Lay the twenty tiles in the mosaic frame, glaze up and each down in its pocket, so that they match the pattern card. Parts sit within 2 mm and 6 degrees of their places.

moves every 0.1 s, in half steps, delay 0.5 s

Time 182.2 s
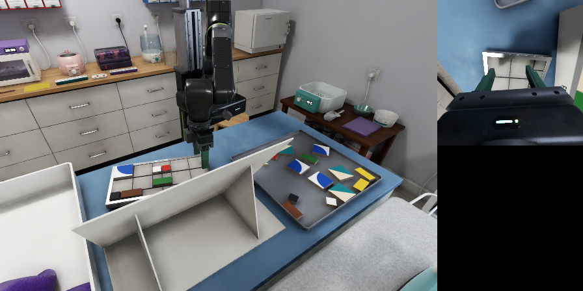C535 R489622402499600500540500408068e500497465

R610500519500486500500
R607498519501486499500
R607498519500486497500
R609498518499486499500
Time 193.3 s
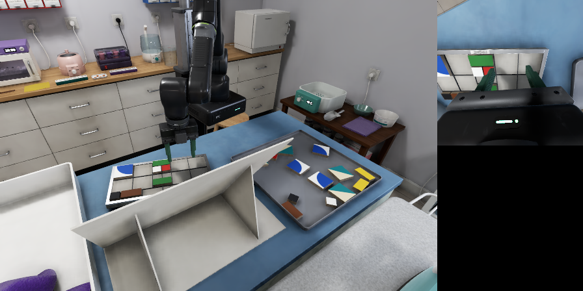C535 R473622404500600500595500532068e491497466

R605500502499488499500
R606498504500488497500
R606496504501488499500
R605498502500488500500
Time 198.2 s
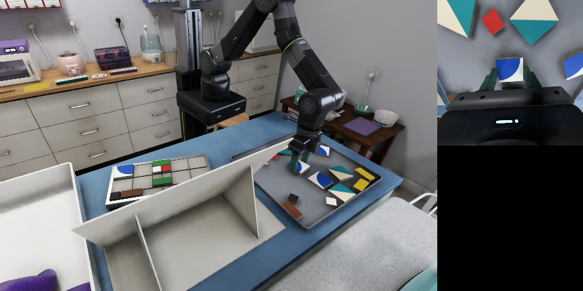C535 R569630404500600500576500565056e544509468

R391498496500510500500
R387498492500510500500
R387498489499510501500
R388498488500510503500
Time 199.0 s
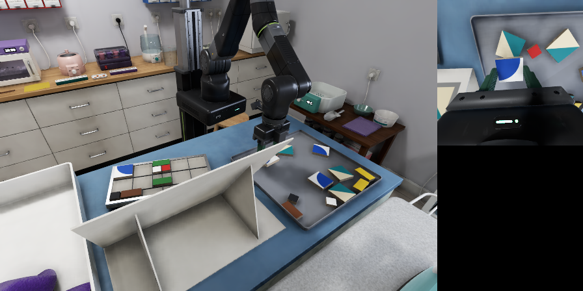C535 R539621403501600500582499557056e527499470

R391498479500510500500
R391498479500510500500
R391498479500510503500
R390498478499510501500
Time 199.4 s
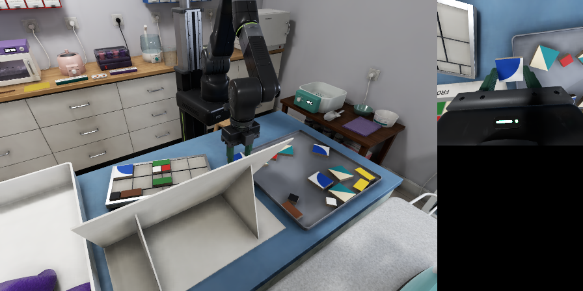C535 R515621400501600500586499550056e516498467

R392498477499510501500
R392498477500510500500
R393496475500510500500
R392498477499512501500
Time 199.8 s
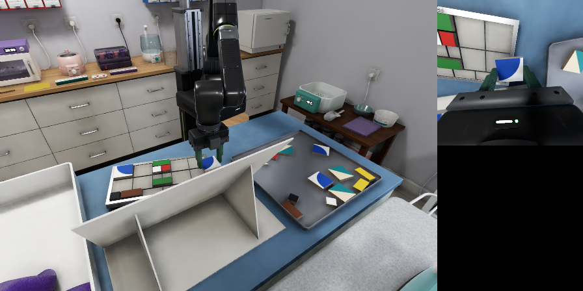C535 R491621395501600500590499544056e503499463

R392498477499512501500
R393500475499510501500
R394504474500510500500
R400510477501510501500
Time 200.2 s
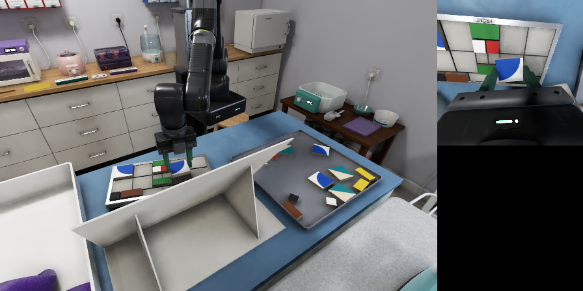C535 R468621389501600500593499537056e491503459

R411514480499508501500
R441510487499506501500
R469506494499504501500
hold
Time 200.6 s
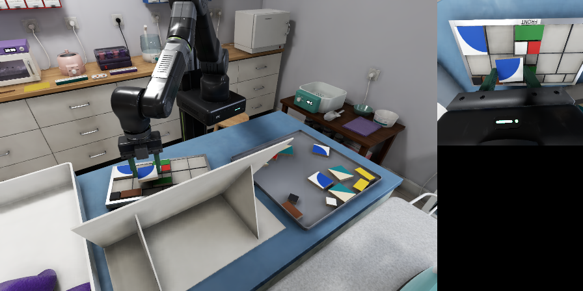C535 R444621383500600500596500529056e479510454

R499498501
hold
hold
hold
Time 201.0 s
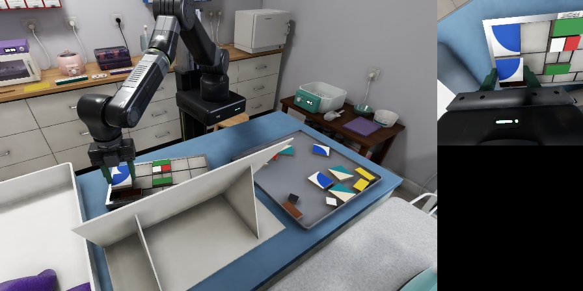C535 R428624379500600500597500524056e469519450

hold
R503498503
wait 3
R501502501500500500506
R501508501
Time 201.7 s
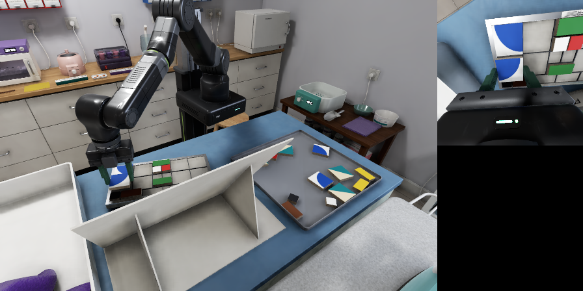C535 R427624379500600500597500523056e468520450

R501512501
R500512503
R500510503
R500506503
hold
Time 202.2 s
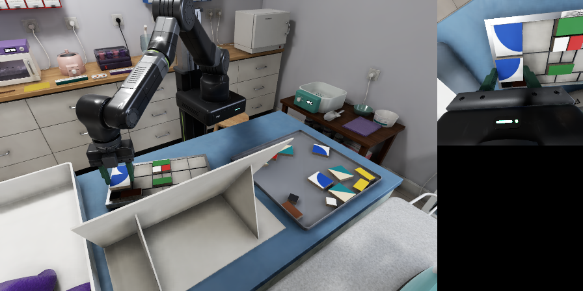C535 R428625379500600500597500523056e468520449

hold
hold
R501498501500500500510
R501498501500500500505
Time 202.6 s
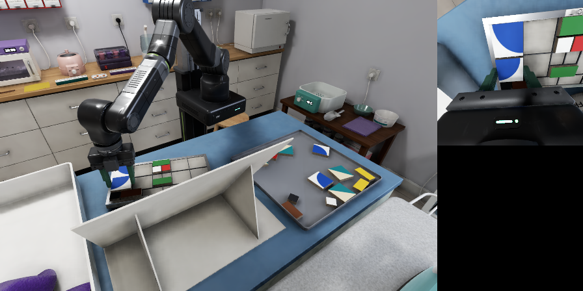C535 R428628379500600500597500524057e468522449

hold
hold
hold
hold
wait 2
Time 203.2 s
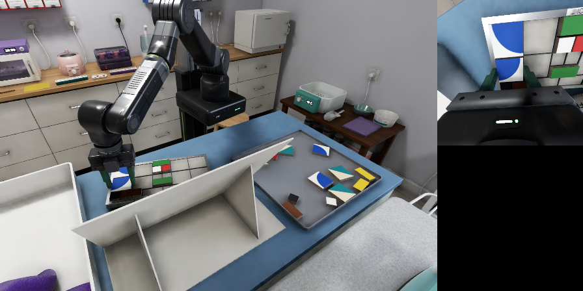C535 R428628379500600500597500524057e468522448

R500490503500500500505
R504482504
R514472512
R531470520500498500500
R556476532500496500500
R581488544500494500500
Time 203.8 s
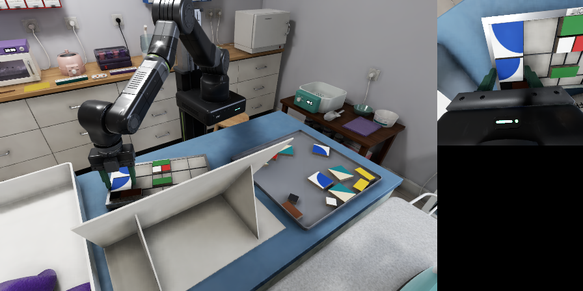C535 R428628379500600500597500523062e468522448

R597494551500494500500
R602498552500494500500
R604498547500494500500
R605498543500494500500
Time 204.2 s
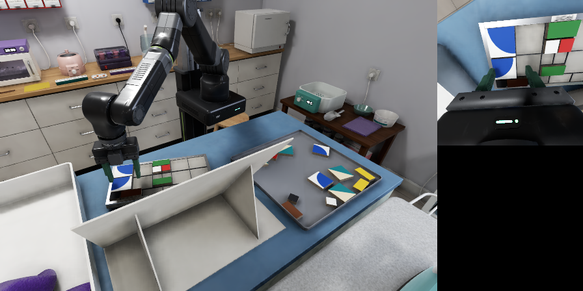C535 R432623382500600500597500524067e470517451

R607498539500494500500
R608498535501494499500
R611498529500492497500
R611498526499492499500
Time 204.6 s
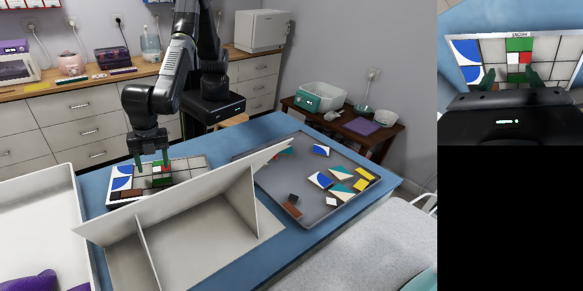C535 R453622392499600500596501529067e481506457

R613498522500494500500
R613498516501494499500
R613498511501494499500
R613500508500494500500
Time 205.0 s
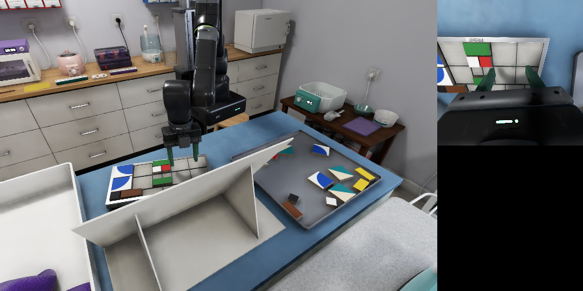C535 R476622399499600500594501533067e493499463

R613500502499494499500
R613498497499494499500
R612496492501494499500
R612498487501492499500
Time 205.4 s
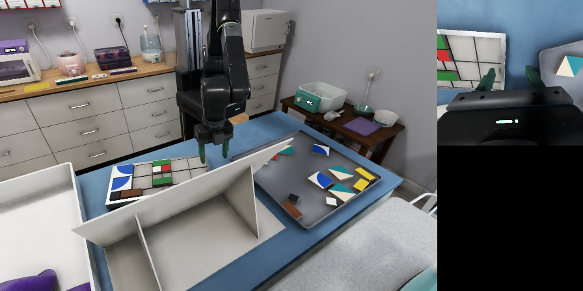C535 R500622403499600500593500538067e506496467

R611500480499492499500
R611498477499494499500
R609498472499494499500
R608498468500494500500
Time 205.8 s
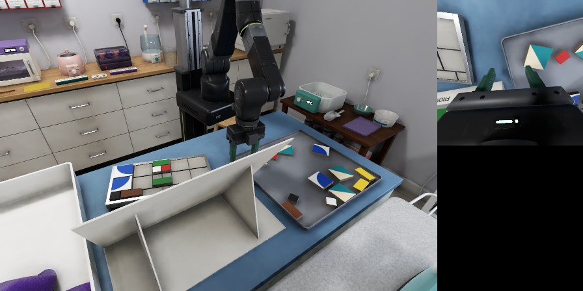C535 R525622403499600500591501542067e518498468

R604498464500494500500
R603500460499494499500
R601502455499494499500
R601506453500494497500
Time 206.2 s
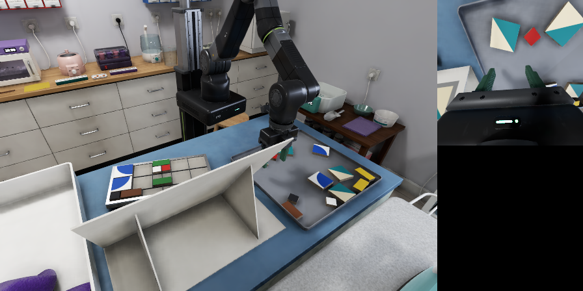C535 R549622398499600500589501546067e530503467

R593514452500494497500
R579520458499494499500
R553516471
R529510486500498500500
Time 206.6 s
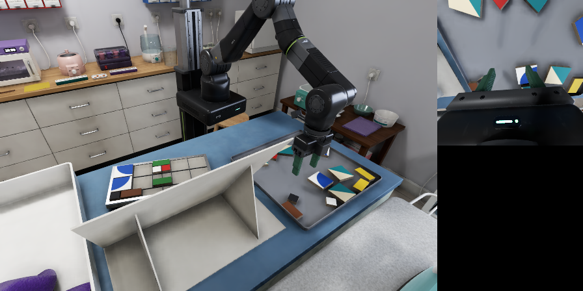C535 R571622389499600500586501550067e542513464

R510502496
hold
hold
hold
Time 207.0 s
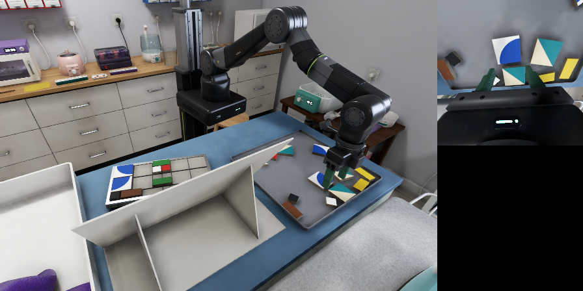C535 R590626380500600500584500554067e553529458

hold
hold
R497498500
hold
hold
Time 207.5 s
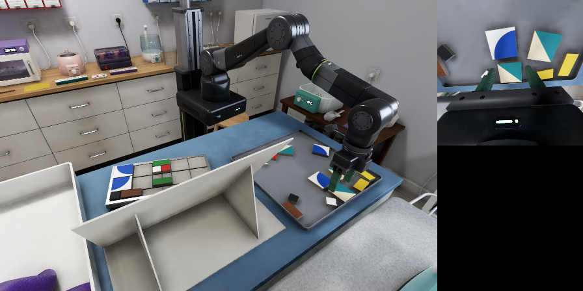C535 R592626378500600500584500554067e555534456

hold
R499506501
R499514501
R500518503
R500514503
R500510503
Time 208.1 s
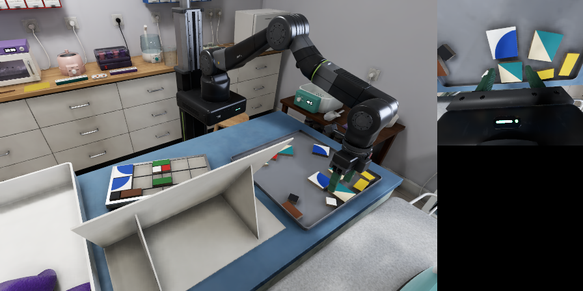C535 R592626378500600500584500554067e555534456

R499508501
hold
hold
R497498503499500499486
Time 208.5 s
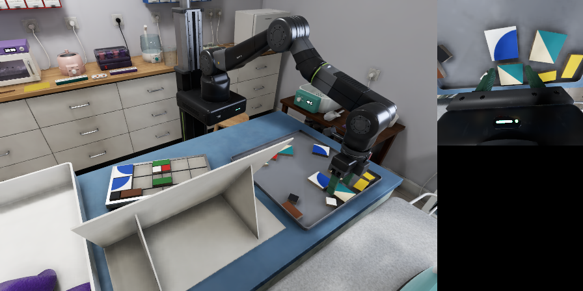C535 R592630378500600500584500554067e555536456

hold
R500498503
hold
hold
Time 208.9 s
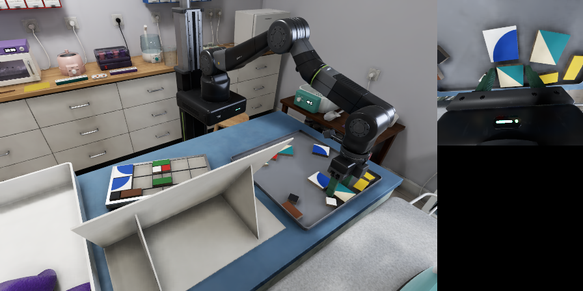C535 R592631378500600500584500554067e555536455

R499498501
hold
hold
R499488501500500500490
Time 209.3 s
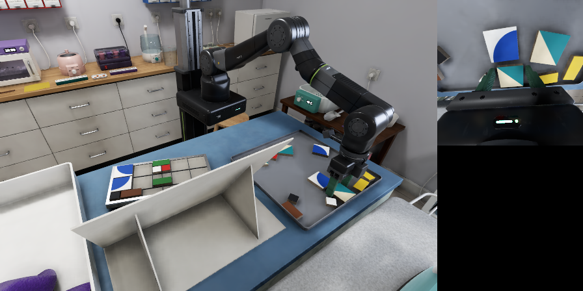C535 R592631378500600500584500554059e555536456

R497476503
R493456507
R481446512
R458456526500504500500
R434478541501506501500
R416492548500508500500
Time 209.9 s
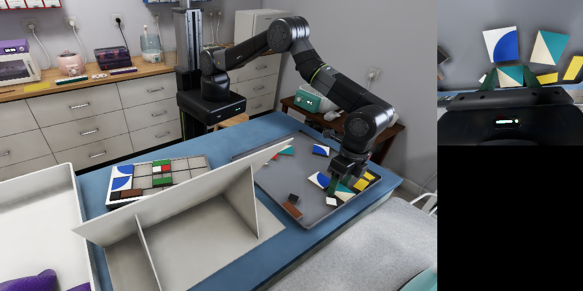C535 R592631378500600500584500554056e555536456

R406496549500508500500
R401496548500508500500
R402498545501508501500
R399498539501508501500
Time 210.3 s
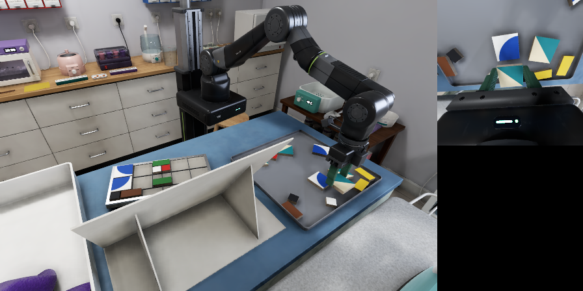C535 R588622381500600500584500554056e552527459

R397498535501508501500
R396498530500508500500
R395498526499508501500
R393498522499508501500
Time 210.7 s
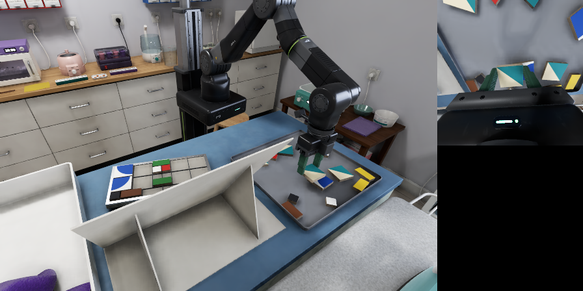C535 R569621391501600500587500549056e541512464

R395498518501508501500
R394498511501508501500
R392498506500508500500
R391498502500508500500
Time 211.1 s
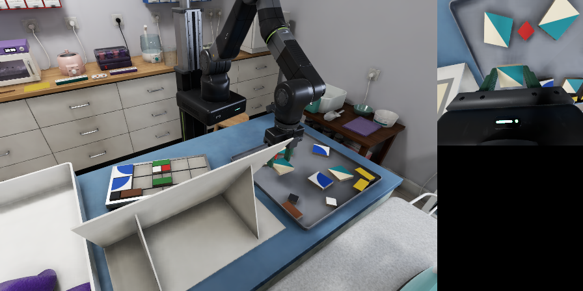C535 R547621398500600500590500543056e530503467

R393496498499510501500
R395498492499508501500
R394498488500508500500
R394500482501508501500
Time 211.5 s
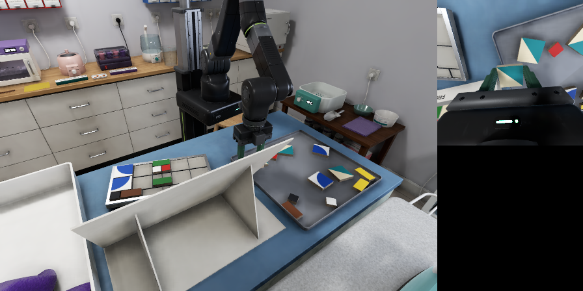C535 R524621401500600500593500538056e519498468

R397504480500508503500
R406510480499508501500
R417514480499508501500
R442510486
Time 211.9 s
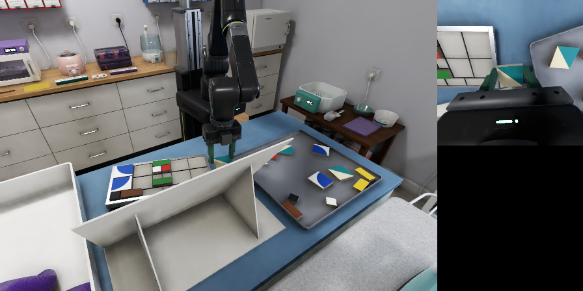C535 R501621400500600500595500532056e507497466

R470506492500502500500
R490500498
R497500503
R500498503
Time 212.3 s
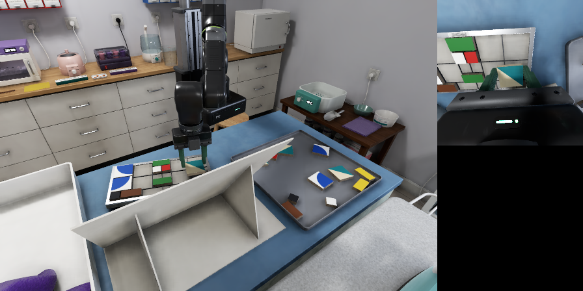C535 R479622396500600500597500526056e496500462

hold
hold
hold
hold
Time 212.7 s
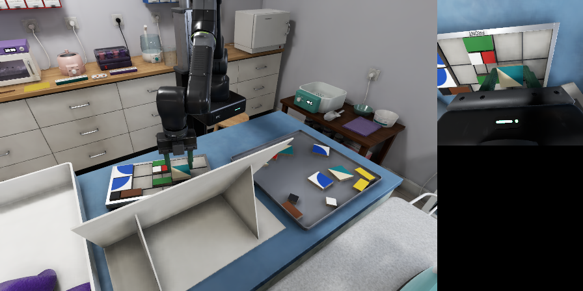C535 R470624393500600500597500524056e491503459

R503498503
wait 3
R500502503500502500506
R500508503
R500512503
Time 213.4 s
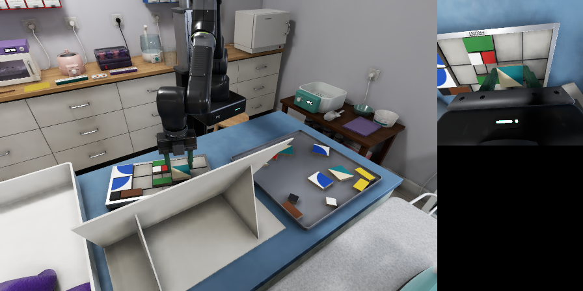C535 R471624393500600500597500524056e491503459

R500512503
R500508503
R500504503
hold
R500500503
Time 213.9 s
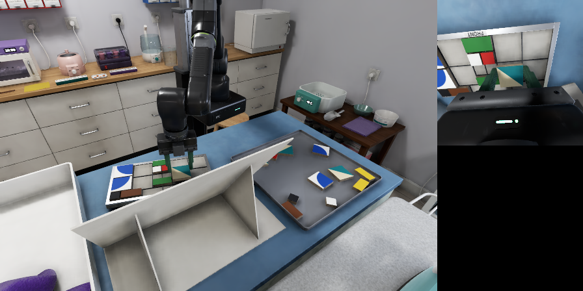C535 R471626393500600501597500523056e491504458

hold
hold
R500498503499500501510
R500498503499500501505
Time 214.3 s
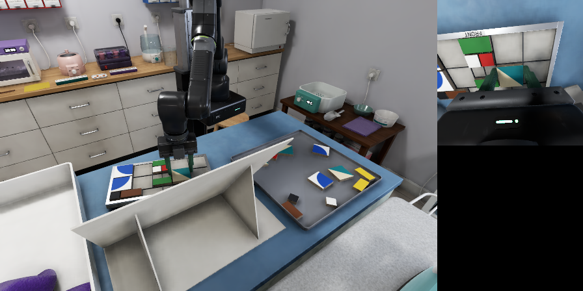C535 R471628393500600500597500523057e491505457

hold
hold
hold
hold
hold
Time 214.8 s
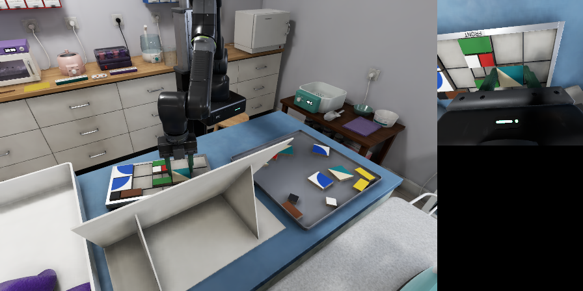C535 R470628394499600500597501523057e491505457

hold
R500490503500500500505
R504482504500502500500
R515472507499506499500
R534468512500512500500
R565476518500520500500
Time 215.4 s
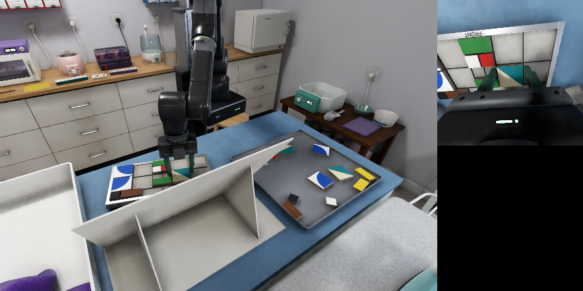C535 R470628393499600500597501523062e491505457

R591488523500528500500
R607496525500532500500
R611498523500534500500
R613498519499534499500
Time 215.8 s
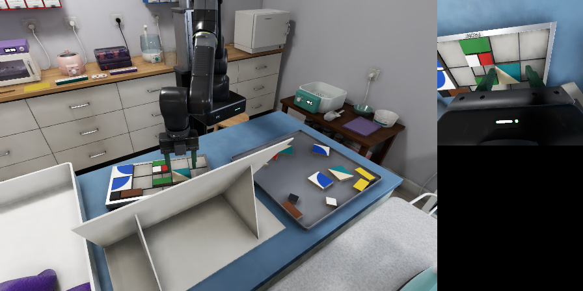C535 R473624394500600500598500520067e492503459

R614500515500532497500
R616498511501532499500
R616498505500534500500
R615498501500534500500
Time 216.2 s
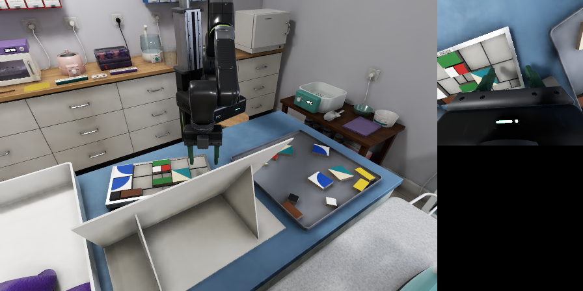C535 R492622398499600500600501499067e502499464

R615498498499532499500
R615498492499532499500
R613498488500532497500
R614500482501534499500
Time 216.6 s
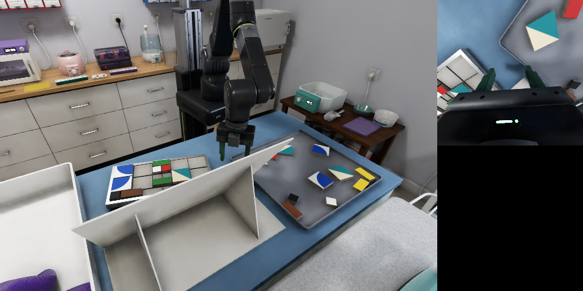C535 R517622401499600500597501474067e514498467

R612500478500534500500
R612502475499532499500
R608506471499532499500
R601514469499532499500
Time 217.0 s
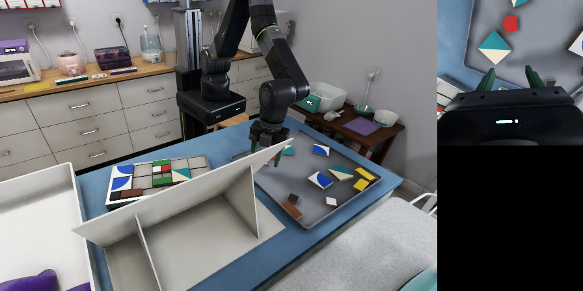C535 R542622399499600500588501452067e527501468

R588520471499528499500
R558516480500520500500
R529510489500512500500
R511502497
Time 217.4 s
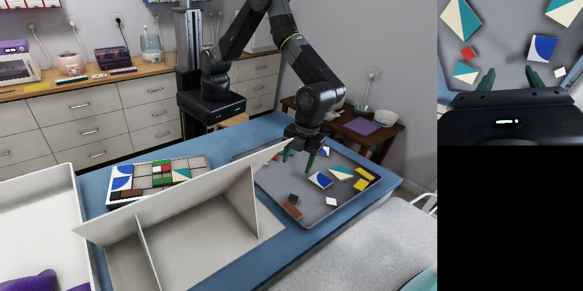C535 R566622394499600500573501432067e539509466

hold
hold
R499500501
hold
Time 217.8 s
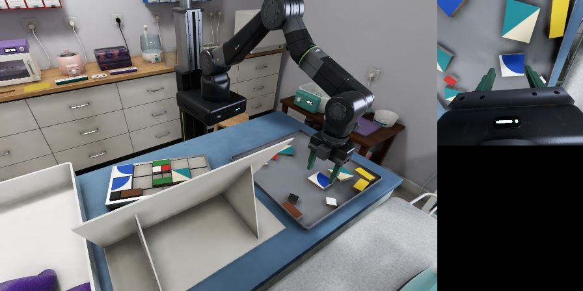C535 R582626389499600501559501419067e549520462

hold
R497498500
hold
R496500501
hold
R499498501
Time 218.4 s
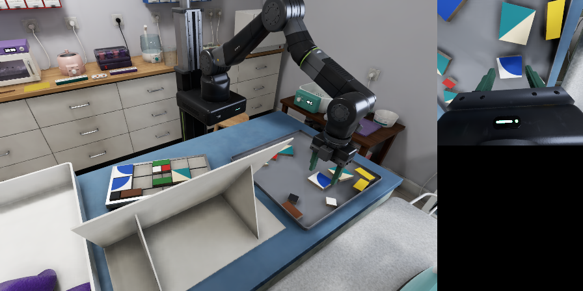C535 R583627388499600500558501419067e550521461

hold
R500502503
R500508503
R501514501
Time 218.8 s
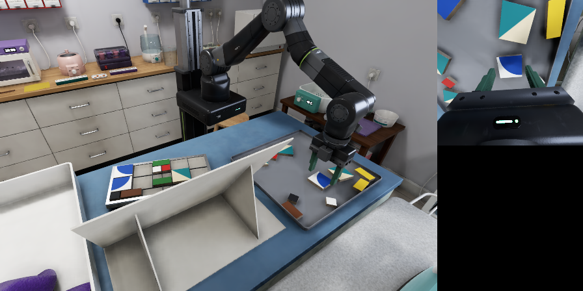C535 R583627388499600500559501419067e550522461

R500514500499502499500
R499512501
R499508501
R500504503
hold
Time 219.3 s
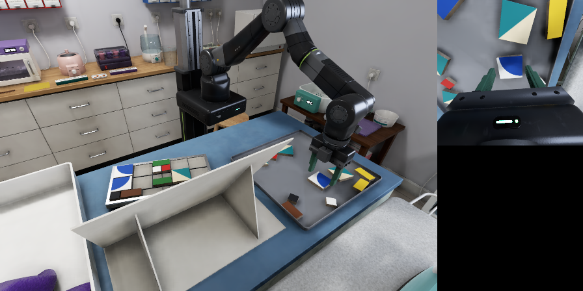C535 R583628388499600500559501419067e550522461

hold
R499498501500500500486
hold
hold
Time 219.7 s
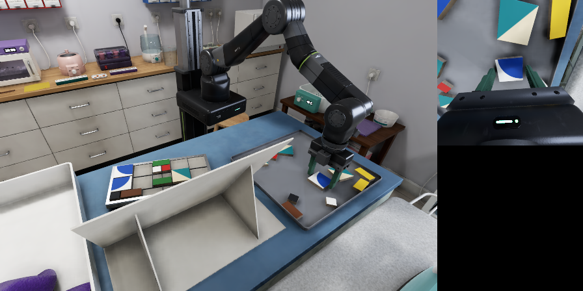C535 R583631388500600500558500418067e551523460

hold
hold
hold
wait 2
R500488500500500500490
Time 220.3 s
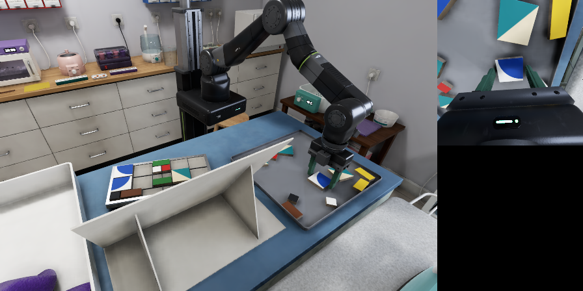C535 R583631388500600500558500418059e551523460

R499476501
R491458505
R479446509500502500500
R450456517500504500500
R423478527500506500500
R403492529500508500500
